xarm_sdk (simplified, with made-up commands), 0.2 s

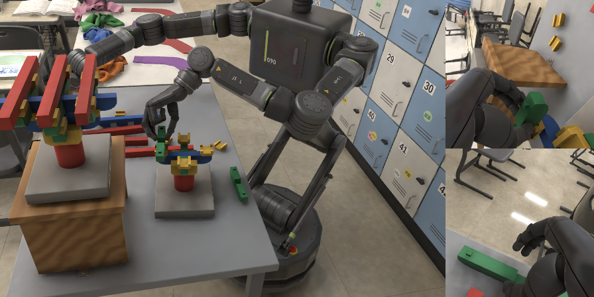R 669 -465 864, 16 21 -97, 79 -62 0, 43, tips 15 18 124, 24 76 125, 6 76 126, -10 40 66, -21 39 60. L 582 -48 987, 40 36 -85, -69 72 -2, 15, tips 15 -31 124, 24 -61 125, 7 -61 125, -10 -43 56, -22 -42 51. Base. Camera 1124 593 1571, -63 -50 -60, -65 76 5
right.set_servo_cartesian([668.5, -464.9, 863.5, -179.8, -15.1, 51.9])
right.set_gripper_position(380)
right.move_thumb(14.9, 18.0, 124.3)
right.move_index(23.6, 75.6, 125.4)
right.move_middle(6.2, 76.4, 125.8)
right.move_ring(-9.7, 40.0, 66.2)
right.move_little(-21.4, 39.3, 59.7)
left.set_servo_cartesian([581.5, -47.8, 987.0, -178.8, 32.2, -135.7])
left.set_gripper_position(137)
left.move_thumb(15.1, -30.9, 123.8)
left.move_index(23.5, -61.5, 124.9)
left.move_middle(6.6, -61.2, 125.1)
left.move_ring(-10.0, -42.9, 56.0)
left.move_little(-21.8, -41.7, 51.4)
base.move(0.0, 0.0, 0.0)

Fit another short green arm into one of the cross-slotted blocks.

right.set_servo_cartesian([668.5, -465.0, 844.3, -179.8, -15.1, 51.9])
right.set_gripper_position(191)
right.move_thumb(14.9, 29.8, 124.3)
right.move_index(23.6, 63.7, 125.4)
right.move_middle(6.1, 63.5, 125.2)
right.move_ring(-9.8, 39.8, 65.7)
right.move_little(-20.8, 39.4, 59.2)
left.set_servo_cartesian([581.5, -47.9, 985.9, -178.8, 32.3, -135.7])
left.set_gripper_position(18)
left.move_index(23.6, -61.5, 124.9)
left.move_middle(6.5, -61.2, 125.1)
left.move_ring(-10.1, -43.2, 55.8)
left.move_little(-21.4, -41.7, 51.4)
base.move(-0.1, 0.0, 0.0)
